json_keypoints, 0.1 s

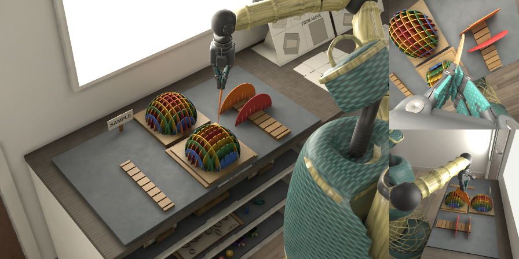R 620 -5 1017, 0 -1 -100, -69 -72 1, 2. Base. Camera -450 907 2063, 59 -44 -67, -60 -80 0
{"arm": {"points": [620.0, -4.3, 1137.4, 627.7, 2.4, 1017.4, 612.7, -13.3, 1017.5]}, "base": [0.0, 0.0, 0.000]}

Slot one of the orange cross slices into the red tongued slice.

{"arm": {"points": [601.7, 23.5, 1137.3, 606.0, 31.7, 1017.3, 596.3, 14.3, 1017.4]}}
